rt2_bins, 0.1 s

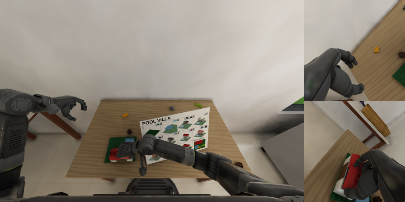R 233 154 78, 5 17 -98, -3 98 17, 40, tips 14 7 124, 15 80 125, 6 45 63, -10 43 56, -22 42 51. L 372 371 312, 1 -1 -100, -97 26 -1, 50, tips 15 -14 125, 24 -79 125, 6 -79 125, -10 -40 66, -22 -39 59. Base. Head 0 47. Camera 70 2 729, 68 0 -73, 0 -100 0

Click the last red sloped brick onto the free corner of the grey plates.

0 128 128 128 128 128 128 189 128 128 128 128 128 128 128 128 128 128 128 128 128 128 128 128 128 128 128 128 128 123 128 128 128 128 128 128 128 128 128 128 128 128 128 128 128 128 128 128 128 128
